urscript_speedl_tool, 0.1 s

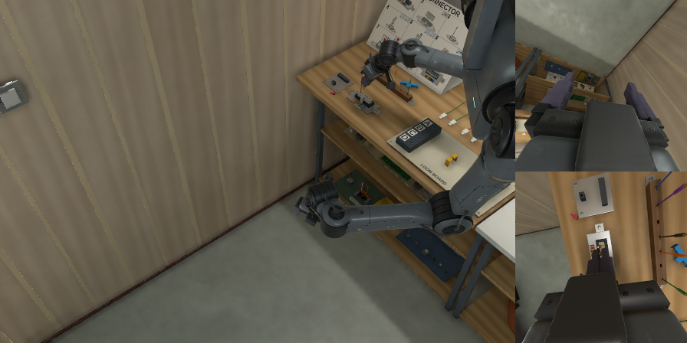R 330 1394 1591, -25 91 34, 82 0 58, 5. L 93 1360 947, -6 95 29, -84 -21 50, 94. Base. Camera 1496, -4 76 64, 100 6 0

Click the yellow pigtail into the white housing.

speedl(in_tool([0.000, 0.000, 0.000, 0.00, 0.00, 0.00]), a=5) # right
rq_move(255) # right
speedl(in_tool([0.000, 0.000, 0.000, 0.00, 0.00, 0.00]), a=5) # left
rq_move(0) # left
set_base([0.000, 0.000, 0.00])
